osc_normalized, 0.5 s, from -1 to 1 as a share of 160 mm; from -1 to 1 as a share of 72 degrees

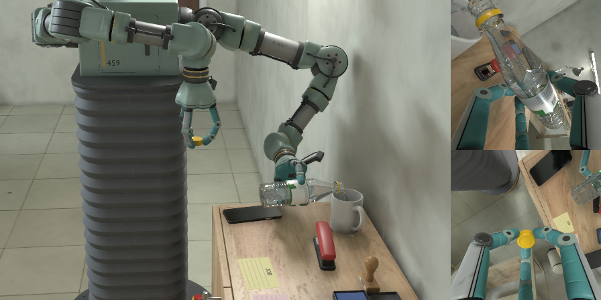R 418 175 261, 0 0 -100, 85 53 0, 26, tips 0 -21 146, 19 11 145, -19 10 146. L 423 432 108, 98 4 -17, 17 4 98, 44, tips 0 46 147, 10 -19 142, -11 -20 142. Camera 1843 121 815, -92 8 -38, 8 100 1

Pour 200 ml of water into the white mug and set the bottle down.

[0.000, 0.000, 0.000, 0.000, 0.000, 0.000, 0.85, 0.000, 0.000, 0.000, 0.000, 0.000, 0.000, 0.001, 0.003, -0.006, -0.010, 0.047, -0.078, 0.196, 0.028, -0.001, 0.59, 0.000, 0.000, 0.000, 0.000, 0.000, 0.000, 0.000, 0.000, 0.000]
